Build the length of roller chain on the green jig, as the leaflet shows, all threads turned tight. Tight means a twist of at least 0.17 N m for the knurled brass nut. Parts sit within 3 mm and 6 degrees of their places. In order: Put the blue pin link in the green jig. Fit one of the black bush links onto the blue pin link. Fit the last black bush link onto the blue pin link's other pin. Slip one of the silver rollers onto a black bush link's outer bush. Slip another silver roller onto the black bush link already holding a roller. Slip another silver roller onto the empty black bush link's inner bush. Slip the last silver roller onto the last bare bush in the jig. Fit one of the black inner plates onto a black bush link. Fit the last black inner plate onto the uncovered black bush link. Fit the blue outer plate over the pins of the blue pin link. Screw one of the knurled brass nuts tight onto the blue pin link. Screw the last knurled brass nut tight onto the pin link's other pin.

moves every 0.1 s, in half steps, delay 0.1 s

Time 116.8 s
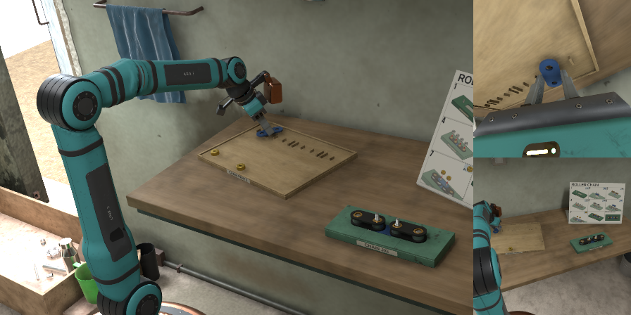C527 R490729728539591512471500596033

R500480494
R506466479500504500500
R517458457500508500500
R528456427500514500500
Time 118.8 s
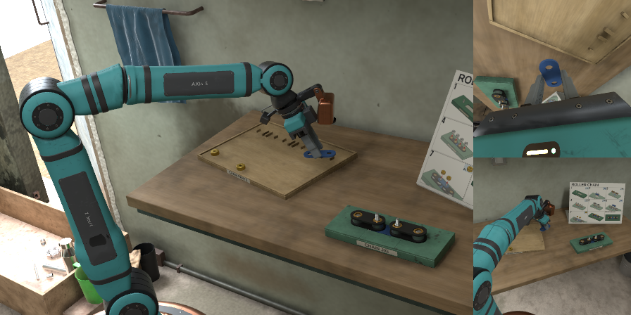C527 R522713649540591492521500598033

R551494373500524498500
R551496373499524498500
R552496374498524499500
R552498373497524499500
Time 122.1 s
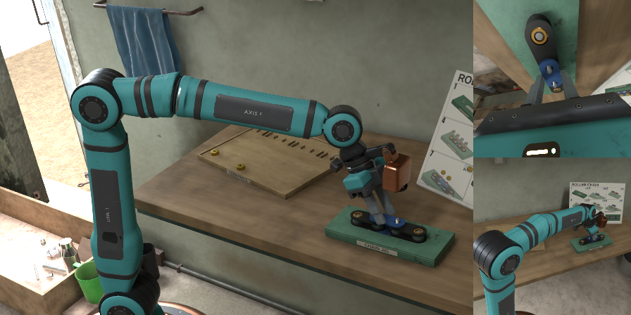C527 R551722580532591475561500579033

hold
hold
hold
R498498501500500500511
hold
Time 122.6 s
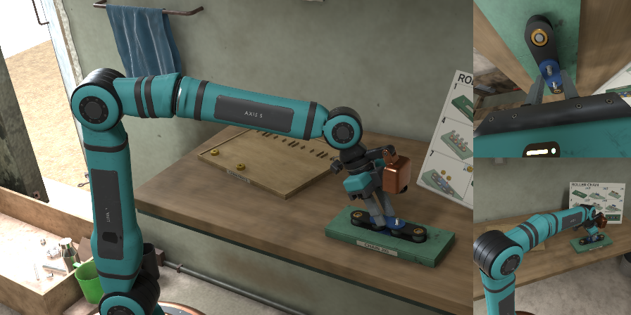C527 R551722580532591475561500579033

hold
hold
R496492501
R496484501
R494468505
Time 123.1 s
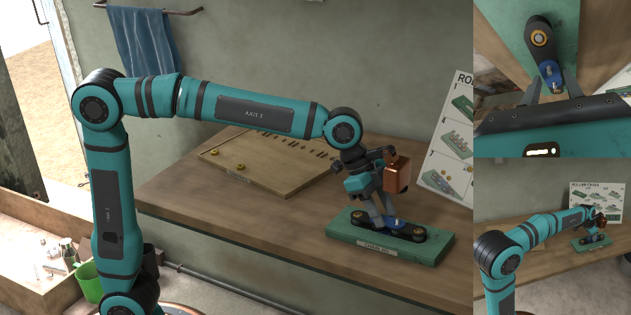C527 R551723580532591475561500579044

R490452510500496500500
R475448527501492502493
R455454550504484505500
R433466575505476506500
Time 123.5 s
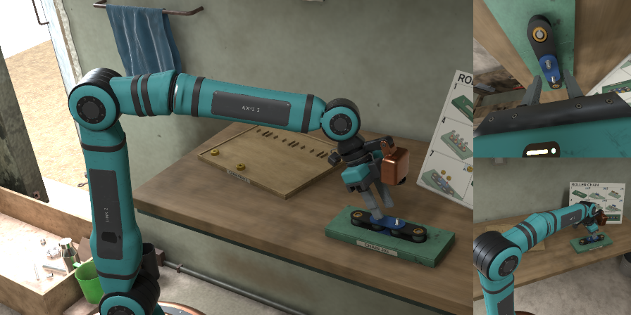C527 R550717582532591476560500580037

R420478594507470510500
R411486604507468510500
R408492608507466512500
R406496609507466512500
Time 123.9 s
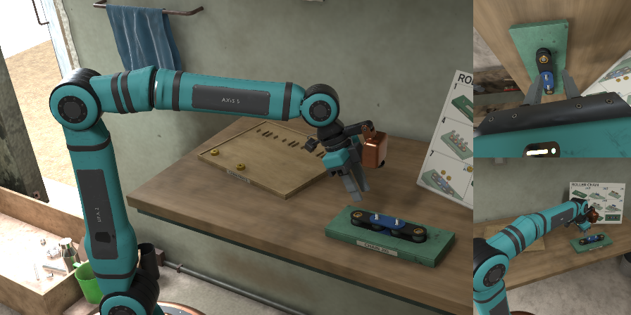C527 R540713593532593482549500587037

R406498609506466513500
R405500609505466513500
R405502609505466513500
R406504608504466513500
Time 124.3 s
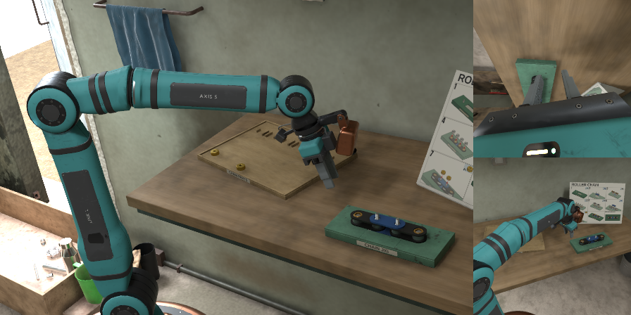C527 R523712613527596491529501596037

R406508609504466516500
R406510609503466514500
R407512609502466514500
R407514608501466514500
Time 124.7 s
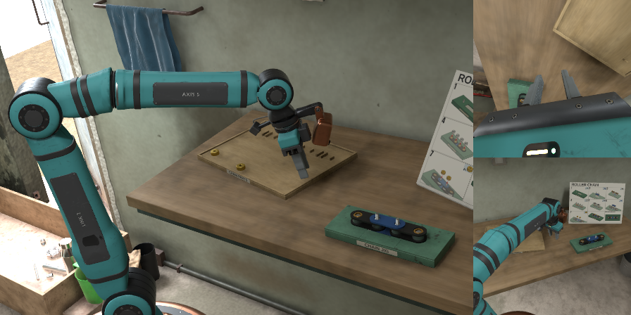C527 R508714631521598497510501599037

R408518609501466514500
R407520609502466514500
R407522608501468514500
R408524608501468514500
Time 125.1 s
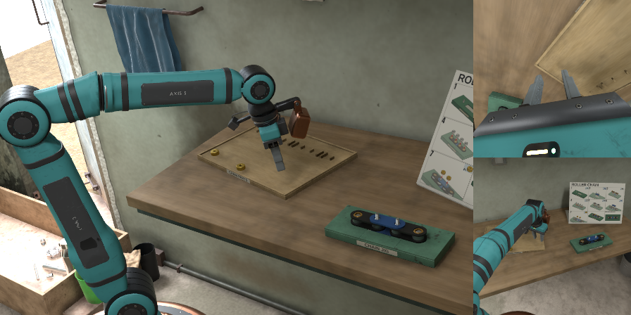C527 R495716647515599500493501600037

R409528606498466514500
R409530605497466514500
R413530601497468514500
R423526588499474512500
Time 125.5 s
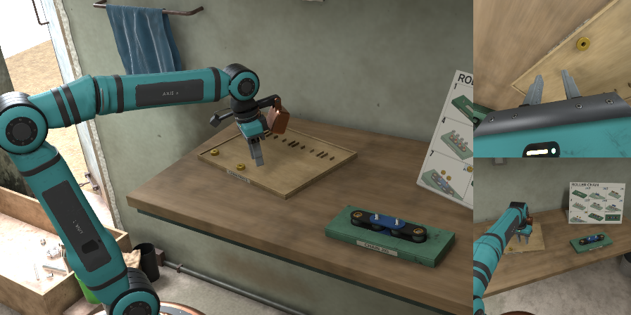C527 R479721667507600501472501596037

R441520569499480510500
R462512543500486506500
R480506522
hold
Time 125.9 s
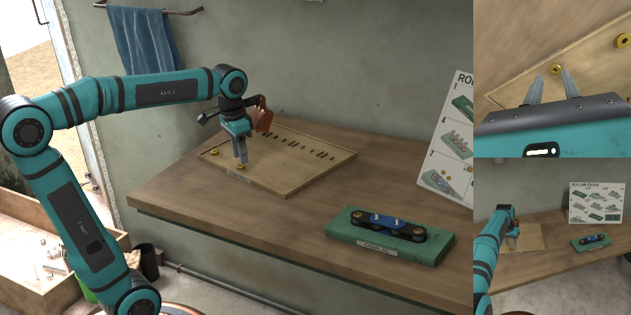C527 R468725679501600500460501592037

R497500503
hold
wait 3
R501500498
hold
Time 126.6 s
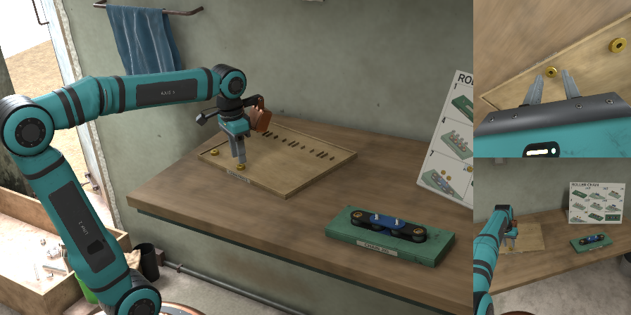C527 R467725680500600500458500591037

hold
R499498497
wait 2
R499506497
R499514497
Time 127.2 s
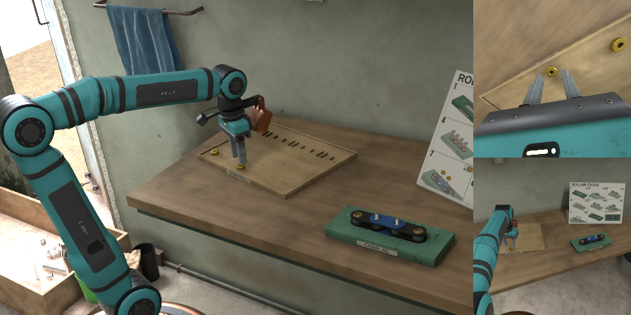C527 R467726680500600500458500591037

R499526497500502500500
R499532497
R498528499
R498520499
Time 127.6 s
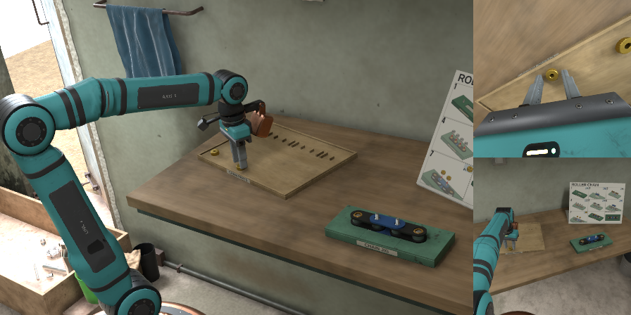C527 R468730680500600500459500591037

hold
hold
hold
R500498500500500500463
